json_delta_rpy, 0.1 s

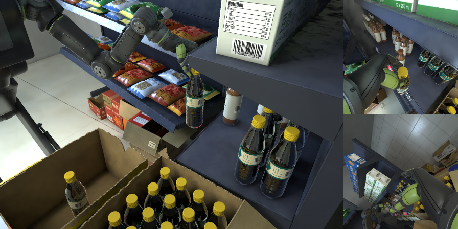R 515 -211 1066, 9 98 16, 99 -11 10, 96, tips 15 -12 123, 21 106 124, 4 106 125, -13 107 122, -28 104 102. L 616 381 960, 57 -20 -80, -32 -95 1, 19, tips 15 -29 124, 24 -63 125, 6 -64 125, -10 -43 56, -22 -42 51. Camera 989 -251 1323, -48 65 -59, 81 59 0

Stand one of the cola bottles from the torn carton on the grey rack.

{"left": {"position": {"x": 12.9, "y": 7.5, "z": -3.0}, "grip": 0.05}}
